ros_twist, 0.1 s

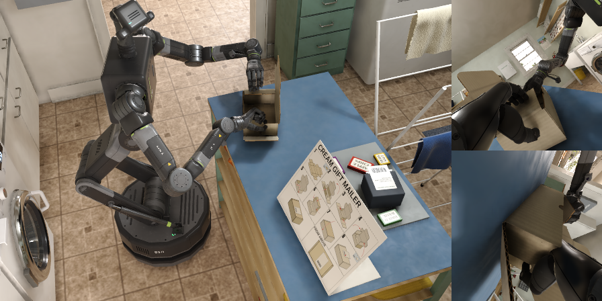R 558 -99 60, 94 -11 -31, 10 99 -5, 0, tips 18 37 107, 19 51 107, 7 45 62, -10 43 56, -22 42 51. L 497 106 92, -2 -67 -74, 3 74 -67, 64, tips 15 -7 124, 21 -87 125, 4 -86 125, -12 -88 122, -28 -90 109. Base. Camera 402 -1499 1412, -2 68 -73, 100 -2 -4

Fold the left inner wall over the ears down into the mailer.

right_twist: {linear: {x: 0.000, y: 0.000, z: 0.000}, angular: {x: 0.00, y: 0.00, z: 0.00}}
right_gripper: {position: 0.000}
right_thumb: {thumb_x: 0.000, thumb_y: 0.000, thumb_z: 0.000}
right_index: {index_x: 0.000, index_y: 0.000, index_z: 0.000}
right_middle: {middle_x: 0.000, middle_y: 0.000, middle_z: 0.000}
right_ring: {ring_x: 0.000, ring_y: 0.000, ring_z: 0.000}
right_little: {little_x: 0.000, little_y: 0.000, little_z: 0.000}
left_twist: {linear: {x: 0.001, y: -0.029, z: -0.050}, angular: {x: 0.00, y: 0.00, z: 0.00}}
left_gripper: {position: 0.066}
left_thumb: {thumb_x: 0.000, thumb_y: 0.012, thumb_z: 0.001}
left_index: {index_x: 0.000, index_y: 0.000, index_z: 0.000}
left_middle: {middle_x: 0.000, middle_y: 0.000, middle_z: 0.000}
left_ring: {ring_x: 0.000, ring_y: 0.000, ring_z: 0.000}
left_little: {little_x: 0.000, little_y: 0.000, little_z: 0.000}
cmd_vel: {linear: {x: 0.000, y: 0.000}, angular: {z: 0.00}}
